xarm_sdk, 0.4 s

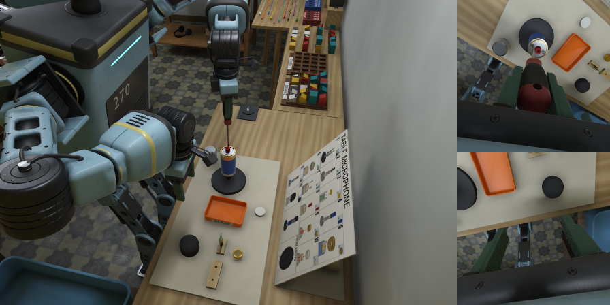R 335 -219 252, 0 -1 -100, 3 -100 1, 74. L 391 25 329, 1 -1 -100, 36 -93 1, 31. Base. Camera 582 -687 889, -18 68 -71, 97 24 -2
right.set_servo_cartesian([335.1, -219.4, 251.8, 179.4, 0.1, 1.5])
right.set_gripper_position(574)
left.set_servo_cartesian([391.4, 24.9, 329.4, 179.5, -0.2, 21.2])
left.set_gripper_position(243)
base.move(0.0, 0.0, 0.0)

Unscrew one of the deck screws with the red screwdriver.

right.set_servo_cartesian([335.0, -219.5, 251.7, 179.4, 0.1, 1.5])
left.set_servo_cartesian([390.9, 23.7, 330.1, 180.0, -0.5, -29.8])
left.set_gripper_position(0)
base.move(-0.1, -0.1, 0.0)
